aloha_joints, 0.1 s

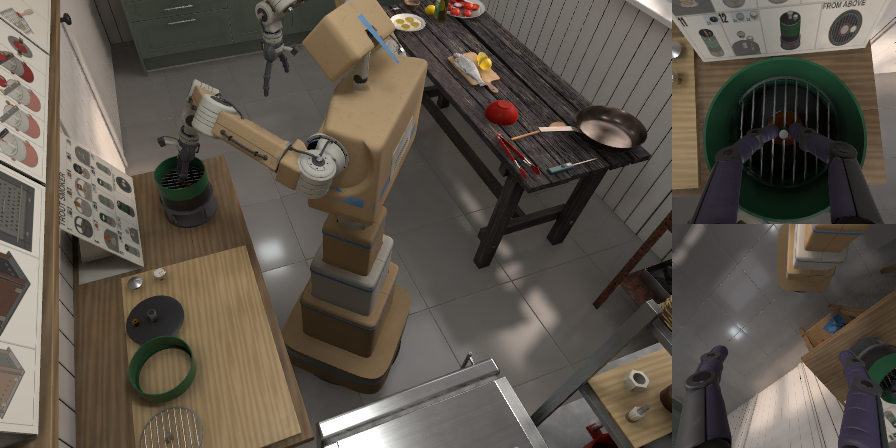R joints 133 18 -107 97 -84 39 75, 371 -176 1236, 0 0 -100, 0 100 0, 126, tips 0 -74 146, 0 74 147. L joints 106 -1 -126 62 -70 9 -76, 542 198 1062, 28 25 -93, 65 -76 -1, 10, tips 0 14 146, 0 -13 146. Torso joints 627. Base. Camera -332 1029 2148, 24 -60 -77, -92 -39 2
[1.850, -0.025, -2.206, 1.086, -1.226, 0.158, -1.325, 0.08, 0.000, 0.014, 0.146, 0.000, -0.013, 0.146, 2.316, 0.312, -1.860, 1.691, -1.459, 0.688, 1.313, 1.00, 0.000, -0.074, 0.146, 0.000, 0.074, 0.147, 0.627, 0.000, 0.000, 0.000]

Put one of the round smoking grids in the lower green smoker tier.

[1.895, -0.017, -2.190, 1.100, -1.254, 0.184, -1.335, 0.28, 0.000, 0.031, 0.146, 0.000, -0.030, 0.146, 2.317, 0.313, -1.859, 1.693, -1.459, 0.688, 1.314, 1.00, 0.000, -0.074, 0.146, 0.000, 0.074, 0.147, 0.627, 0.000, 0.000, 0.000]
